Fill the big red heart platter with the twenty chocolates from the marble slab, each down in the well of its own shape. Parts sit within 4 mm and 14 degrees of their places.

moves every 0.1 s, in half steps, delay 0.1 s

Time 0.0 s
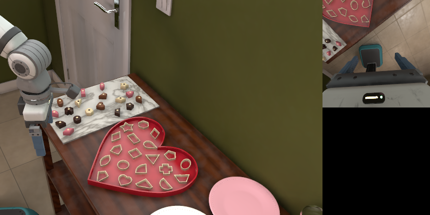C539 R436658410499600500511501401110e359551430

hold
B501500505
B505500518
B509500538
R502500502 B513501559
R502500504 B516501578
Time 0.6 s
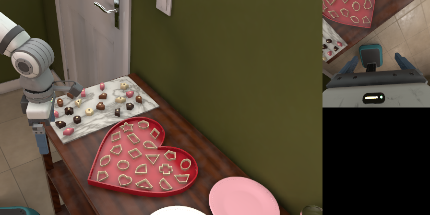C539 R438658413500600501513501401110e361551431

B518502590
B519503596
B517502593
B514503582
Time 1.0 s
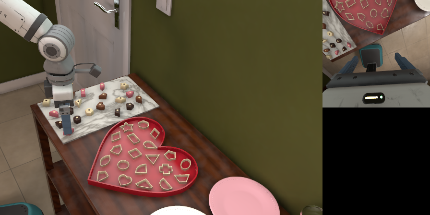C539 R447658433499600500529500404110e367551437

B510505563
B505506540
hold
R499500497
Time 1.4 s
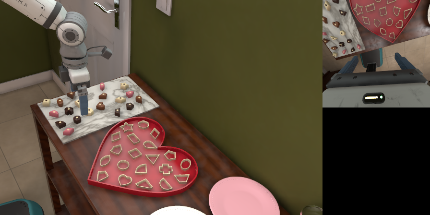C539 R451658450499600500543500410110e371551443

R499500497
hold
hold
hold
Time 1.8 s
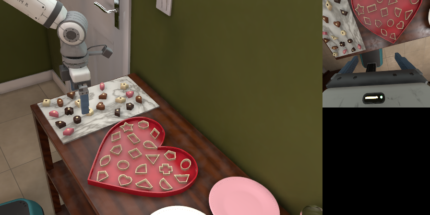C539 R450658451499600500543501410110e371551443

R514496502499498502500 B500500500
R531492505
R560486514497496505500
R580480517497494507500
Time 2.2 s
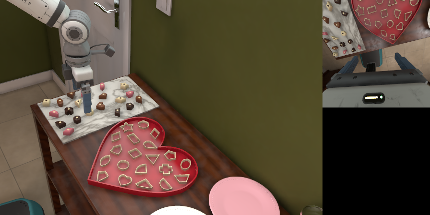C539 R454657451499600500544501410110e374552443

R601472520494492508500
R613472522494490508500
R616470525494490508500
R616470525494490508500
